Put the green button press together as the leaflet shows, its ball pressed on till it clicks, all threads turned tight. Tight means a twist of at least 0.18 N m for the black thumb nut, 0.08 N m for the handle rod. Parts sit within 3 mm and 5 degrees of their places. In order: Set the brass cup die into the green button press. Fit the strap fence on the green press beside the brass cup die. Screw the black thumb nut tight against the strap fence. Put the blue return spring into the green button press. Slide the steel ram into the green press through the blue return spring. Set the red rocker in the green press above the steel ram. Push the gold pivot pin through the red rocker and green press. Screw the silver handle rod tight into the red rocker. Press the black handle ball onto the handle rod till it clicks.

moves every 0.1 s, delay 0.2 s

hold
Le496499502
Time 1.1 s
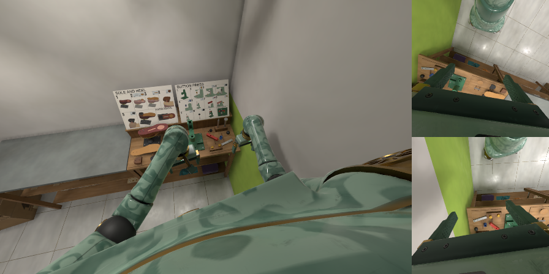C554 R548670350500600500406500465110e554611278 L472645313500600501406500466110e439605250

Le491497505
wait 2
R500499499
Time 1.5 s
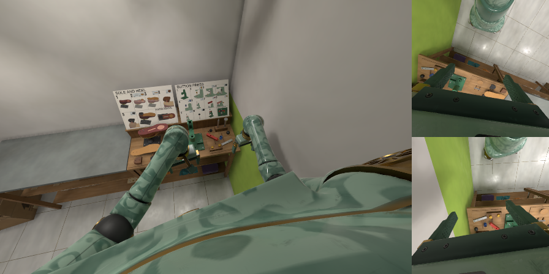C554 R548670351500600500406500465110e554611278 L472645313500600500406500466110e436605251

hold
hold
hold
hold
B502501499
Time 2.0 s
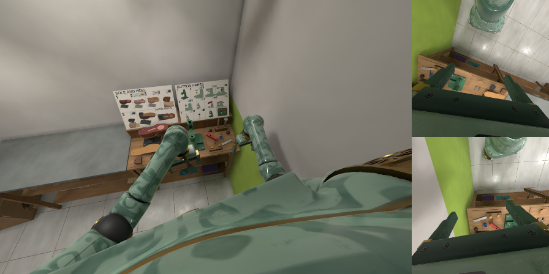C554 R548670350500600500406500465110e554611278 L472645313500600500406500466110e436605251

L500499499 B504503499
B507504498
B510506497
B513507496
B515509495
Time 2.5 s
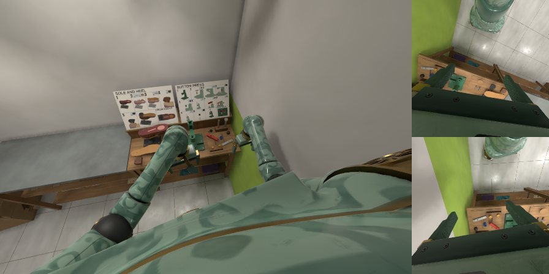C554 R548670351500600500406500465110e554611279 L472645313500600501406500466110e436605252

B518510494
B521512494
B523513493
B524515492
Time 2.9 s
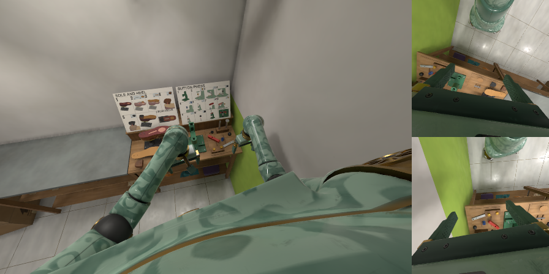C554 R548670351500600500406500465110e553611279 L472645313500600501406500466110e435605252

B526516492
B528516492
B530517491
B531518490
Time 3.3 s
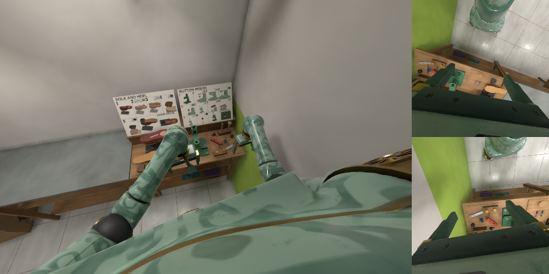C554 R548670351500600500406500465110e553611279 L472645313500600500406500466110e435605252

B532518490
B533519490
B533519490
B533519490
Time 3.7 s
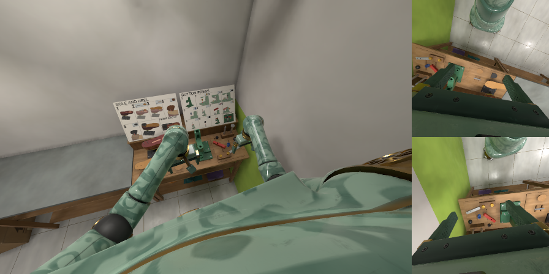C554 R548670350500600500406500465110e553611279 L472645313500600500406500466110e435605252

B533519490
B533520490
B533519490
B532518490
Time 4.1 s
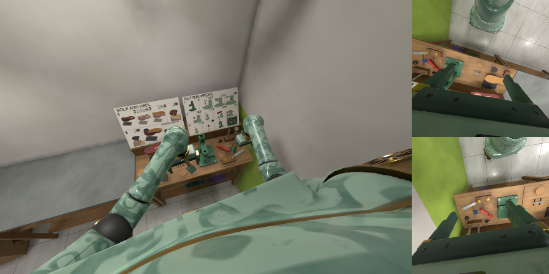C554 R548670350500600500406500465110e553611279 L472645313500600500406500466110e435605252

B531518490
B530517491
B528516491
B527516492
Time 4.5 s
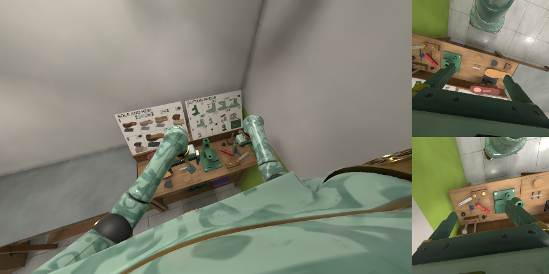C554 R548670350500600500406500465110e553611279 L472645312500600500406500466110e435605252

B525515492
B523513493
B520512494
B518511494
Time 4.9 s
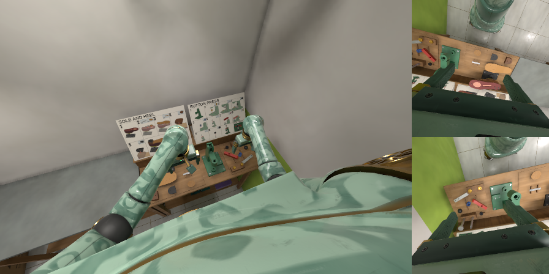C554 R548670350500600500406500465110e554611279 L472645313500600500406500466110e436605252

B515509495
B513507496
B510506497
B507504498
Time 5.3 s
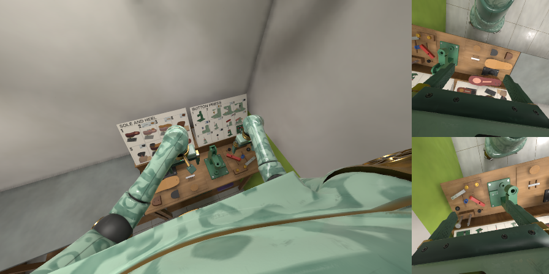C554 R548670350500600500406500465110e554611278 L472645312500600500406500466110e436605251

B505503499
hold
hold
hold
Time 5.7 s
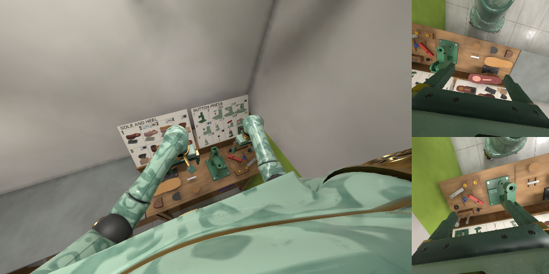C554 R548670350500600500406500465110e554611278 L472645313500600500406500466110e436605251

L500498499
L497490499
L493480498
L490469496e499499502
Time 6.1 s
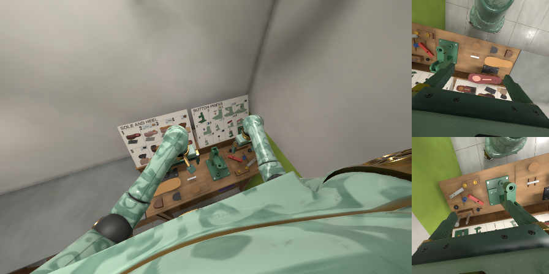C554 R548670350500600500406500465110e554611278 L472644312500600500406500466110e437605251

L488461495e479491513
L486454496e448475530
L485452496500500500500e432458540
L484455494e435448538
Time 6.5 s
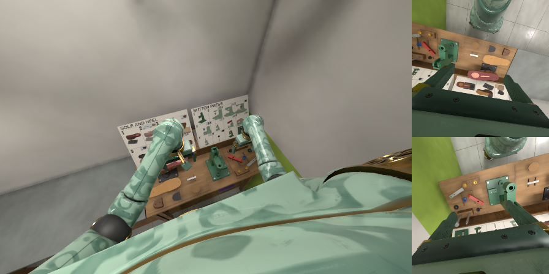C554 R548670351500600500406500465110e554611278 L468630311500600501406501466110e427601256

L485459493e449447530
L489466494e464456521
L493475495e477467514
L496487497e488481507
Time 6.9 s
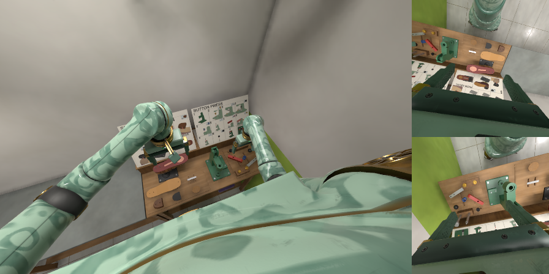C554 R548670350500600500406500465110e555611278 L462613309500600502406500466110e406581268

hold
hold
L500500500
hold
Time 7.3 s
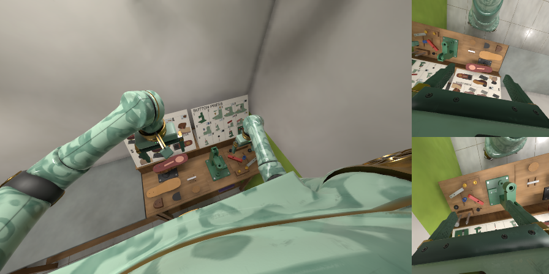C554 R548670350500600500406500465110e554611278 L461608308500600501406500466110e403577270

R504499500501502499500
R513496501505506497500
R524491502510512494500e518504484
R533485503516516493500e529503476
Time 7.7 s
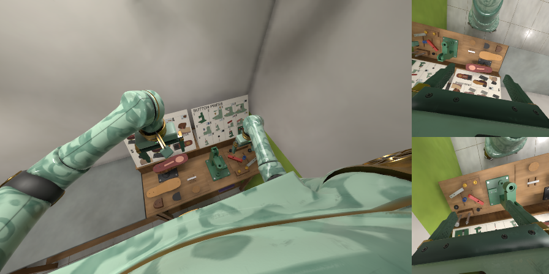C554 R549670351501600501406501467110e555611277 L461608308500600501406500466110e403577270

R536477503521519493500e535501470
R534468502526519495500e539498465
R525461500528517498500e543495462
R513455497529514502500e544490462
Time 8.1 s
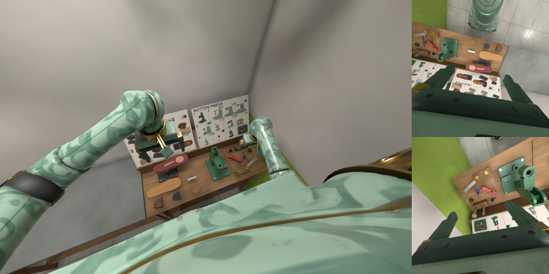C554 R562662352513596524401516493110e568612265 L461608308500600501406500466110e403577270

R499452493528510506500e542485464
R488453489525505509500e537483468
R482459487520502511500e532482473
R481468487515500511500e525485481
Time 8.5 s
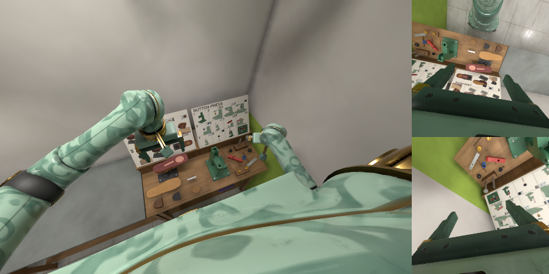C554 R566644350517581557402509516110e585607250 L461608308500600501406500466110e403577270

R485478490509499508500e517489488
R491489495504499505500e508494494
R497496499e503497498
Re501499500
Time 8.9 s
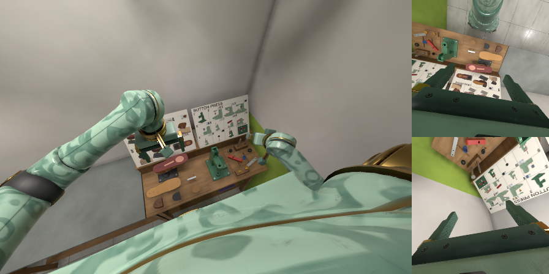C554 R559632345507570571402493517110e592602244 L461608308500600501406500466110e403576271

hold
hold
R501499500
R504499500501500499500e505497500
R510498499501501498500e511493501
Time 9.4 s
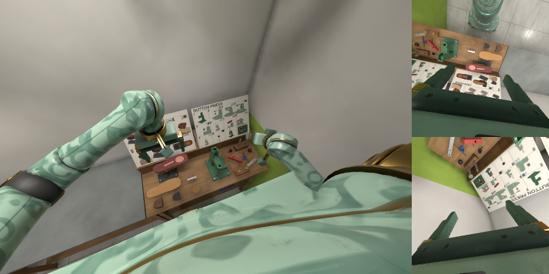C554 R559632345506570571402492517110e593602244 L461608308500600501406500466110e403577270

R517497499502502496500e519487502
R523494500502502495500e527480505
R526492500503502494500e533473508
R527489501504501494500e536466511
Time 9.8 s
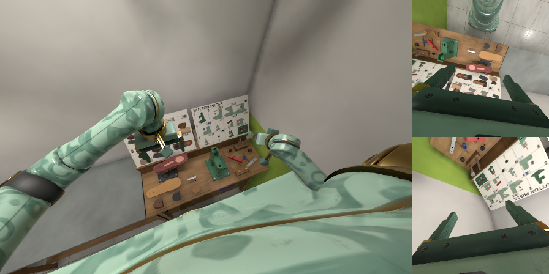C554 R564630345510568572402496518110e600597245 L461608308500600501406500466110e403577270

R525486503504500494500e537460515
R522484505505498494500e536455521
R515483506505496494500e533451526
R507483507504494495500e528448532
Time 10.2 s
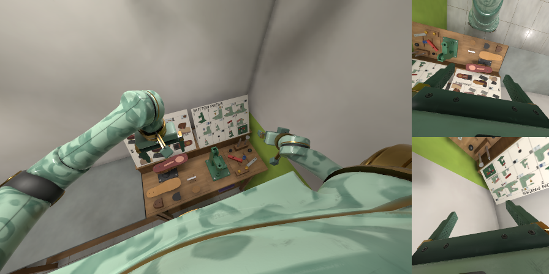C554 R575626346517563576402503519110e615581251 L461608308500600501406500466110e403577270

R499484508504493497500e521447538
R491488507503491499500e514449541
R484491505501490500500e506452544
R477495503499489501500e499457546
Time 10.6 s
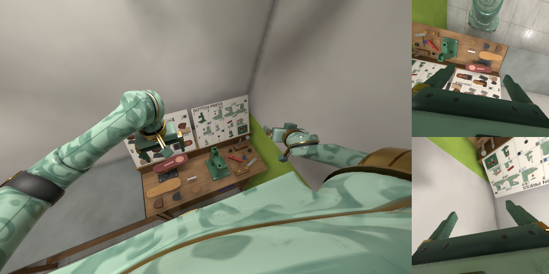C554 R577619349513557581401508511110e625559266 L461608308500600501406500466110e403577270

R473499500498489502500e493463546
R471503497497489503500e488469543
R472505494496490504500e486476538
R475506493496492503500e484482531
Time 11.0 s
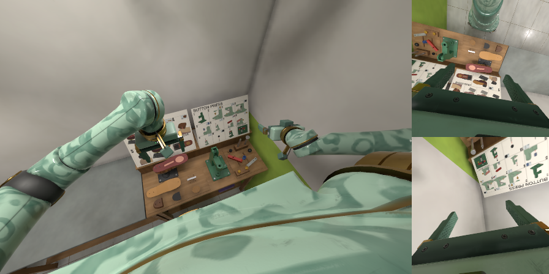C554 R568618349499558581400506495110e623543284 L461608308500600501406500466110e403576270

R479505493497493503500e487488525
R484505494497495502500e490491517
R491503496498497501500
hold
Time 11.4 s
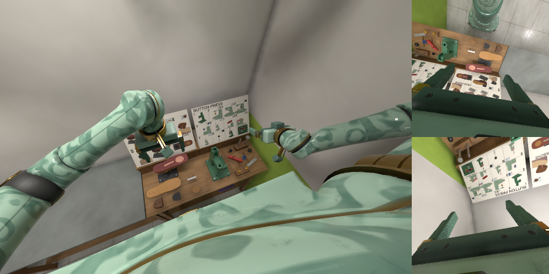C554 R558620347488562578401501484110e617537295 L461608308500600501406500466110e403576270

R499500499
hold
hold
hold
R500501500 L500501500e498497502
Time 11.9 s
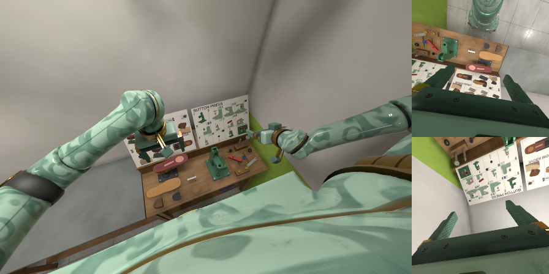C554 R557621346486563577402500482110e617537296 L461608308500600501406500466110e403577270

R500504500e502506497 L500504500e494493504
R500507500e503511496 L500507500e491491505
R500511499e502514496 L500510499e491493505
R500514499e501516498 L500513499e492498505
R500517500e501518499 L499517500e493503505
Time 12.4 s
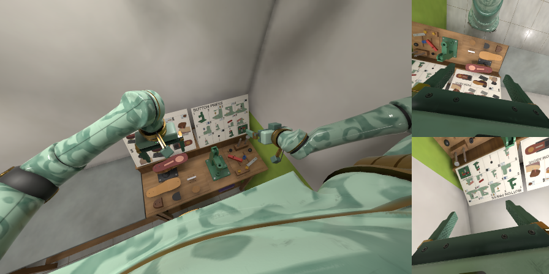C554 R557621346486563577402500482110e617538295 L461608308500600501406500466110e400572272

R500520500e501521499 L500520500e494506504
R500524499e498521503 L500523500e495508503
R500527499e493517511 L500526500e496511502
R500526500e493517511 L500526500e497513502
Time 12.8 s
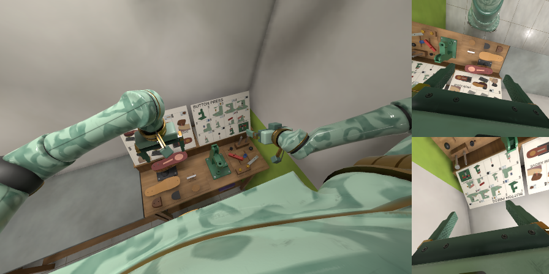C554 R557621346486563577402500482110e617539296 L461608308500600501406500466110e398566274

R500524500e495518507 L500523500e497513502
R500521500e499521501 L500521499e498513502
R500520499e501521499 L500520499e498513502
R500521499e500521501 L500521499e498514502
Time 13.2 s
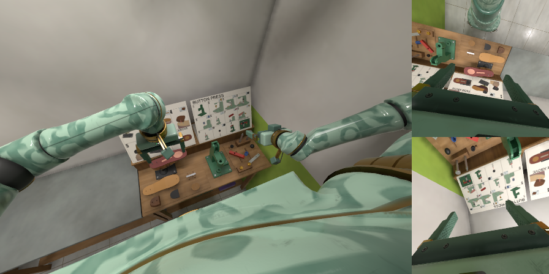C554 R557623346486563577402500482110e615537299 L461610308500600501406500466110e397563274

R499522499e500522501 L500522500e498515502
R499522500e501524499 L500522500e499515502
R500522500e501523499 L500522500e499515502
R500521500e502523498 L500521499e499515502
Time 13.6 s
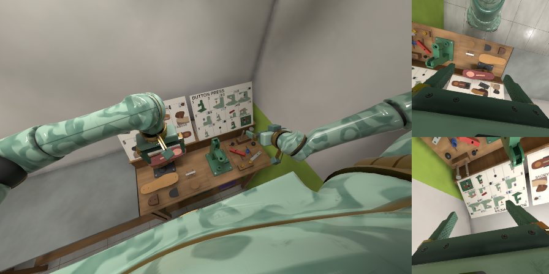C554 R557622346486563577402500482110e615538299 L461610308500600501406500466110e396559275

R500522499e500522500 L500521500e499516502
R500522499e502523498 L500521499e499516502
R500522500e500523500 L500522500e499517502
R500522500e501523499 L500522500e499517502
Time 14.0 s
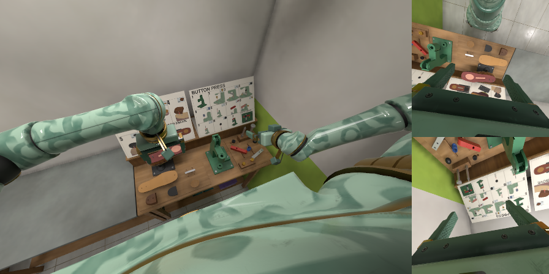C554 R557623346486563577402500482110e615538298 L461610307500600501406500466110e395557276

R500521500e503524497 L500521500e499517502
R500522499e501523500 L500522499e499517502
R500522499e501523499 L500522499e499517502
R499521500e503524497 L500521500e499516503
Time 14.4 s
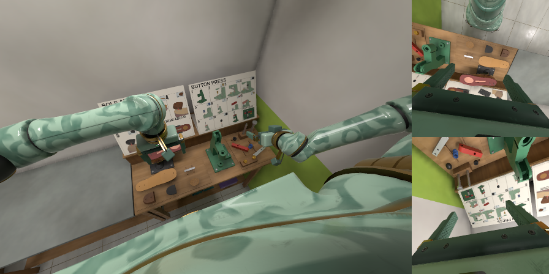C554 R557622345486563577402500482110e616538297 L461610307500600501406500466110e395555276

R500522500e502524497 L500522500e499517503
R500522499e502525497 L500522500e499517503
R500522500e502524498 L500522500e499518503
R500521500e503526495 L500521499e499517503
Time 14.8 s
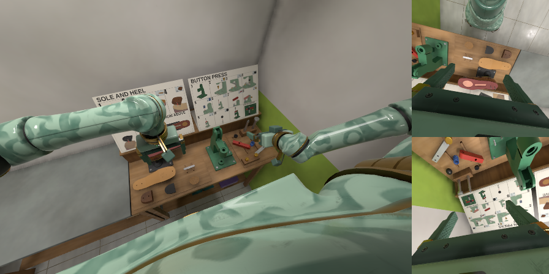C554 R558623344486563577402500482110e617539295 L462610306500600501406500466110e395553276

R500522500e502525497 L500522499e499517503
R500523499e501524499 L500523500e499518503
R500521499e502523498 L500521500e499517504
R500522500e501523499 L500522500e499517504
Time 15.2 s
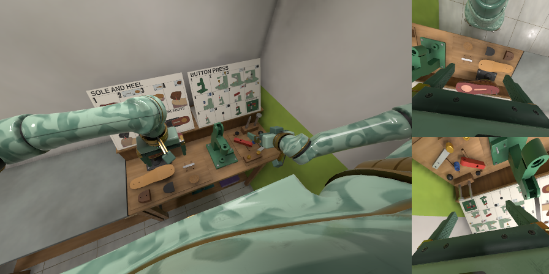C554 R558623343486563577402500482110e618540293 L462610305500600501406500466110e395551276

R500522500e500522502 L500522499e499517504
R500522499e501523499 L500522500e499518504
R499520500e502523498 L500520500e499517504
R500520499e502522498 L500519499e499515504
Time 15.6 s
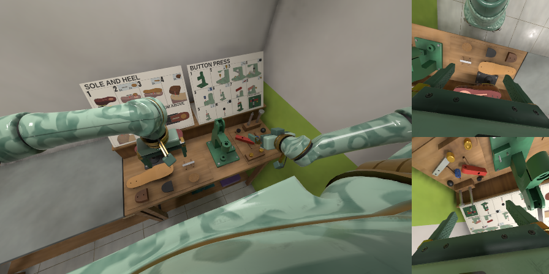C554 R559622341486563577402500482110e619540291 L462610303500600501406500466110e395548276

R501520500e499518503 L500520499e499515505
R501521500e501522499 L500521500e499516505
R500520500e511538476 L500521500e499516505
R500522499e516557454 L500521500e499516506
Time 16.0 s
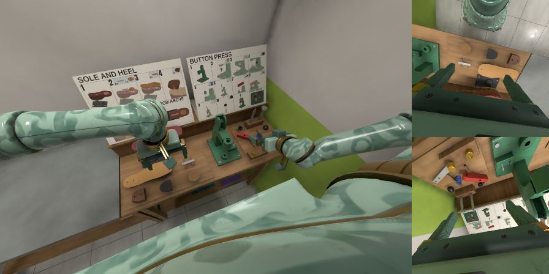C554 R560622340486563577402500482110e620541289 L463610301500600501406500466110e395546277

R499522499e512558454 L501521499e499515506
R499520499e505549466 L501520499e499513506
R500517500500500500500e503539473 L499517500e499511506
R500514500e501533477 L499514500e499509506
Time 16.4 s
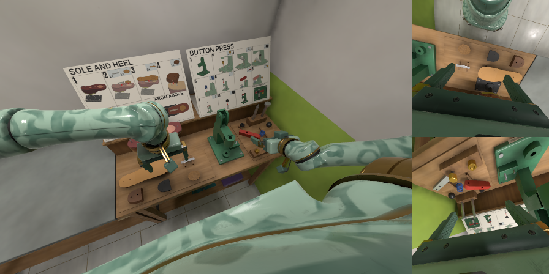C554 R560622337486563577402500482110e626553271 L464610299500600501406500466110e396543277

R500509500e499528480 L500510500e500504504
R501506499e498522481 L501506499e501499503
Re498517484 Le501496502
hold
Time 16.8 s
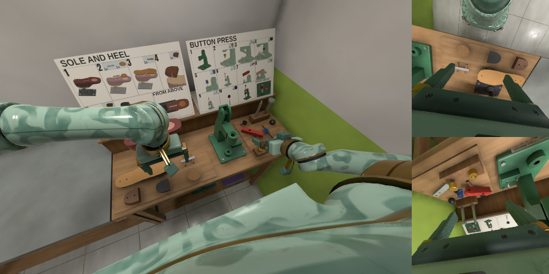C554 R561620335486563576402500482110e627558260 L465608297500600501406500466110e397538276

hold
L500501500
hold
R500500500500500500460
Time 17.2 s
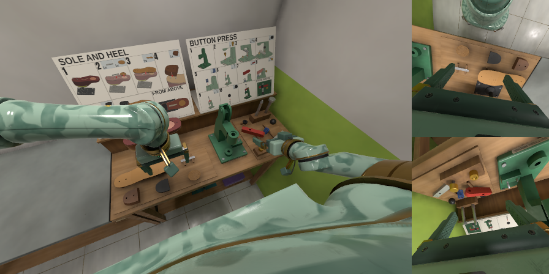C554 R561620335486563576402500482110e626559257 L465607296500600501406500466110e397536276

R500507500500500500460
R500516499500500500460
R500525499500500500460
R500531500500500500466
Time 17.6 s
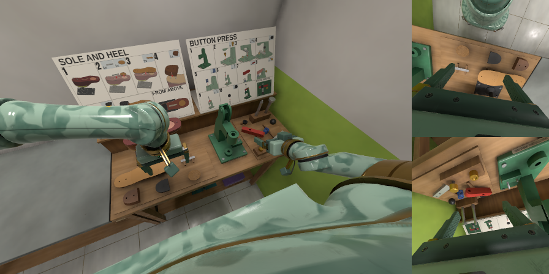C554 R561622335486563576402500482070e626561257 L465607296500600501406500466110e397537276

R500531500
R499527499
R499521498
R500517499
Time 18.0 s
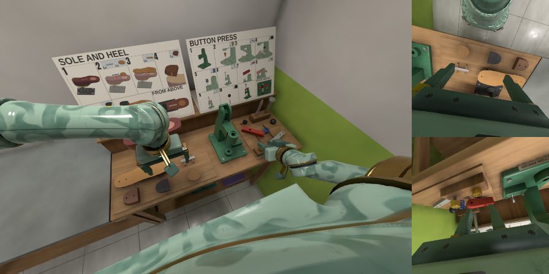C554 R561634335486563577402500482036e622571254 L465607296500600501406500466110e397537276

R500511499
hold
hold
R500500500500500500476
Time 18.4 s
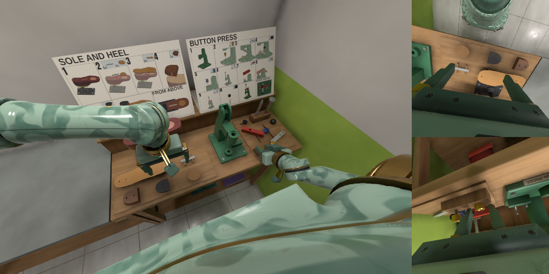C554 R561640334486563577402500482036e620574253 L465607296500600501406500466110e397537276

hold
hold
hold
hold
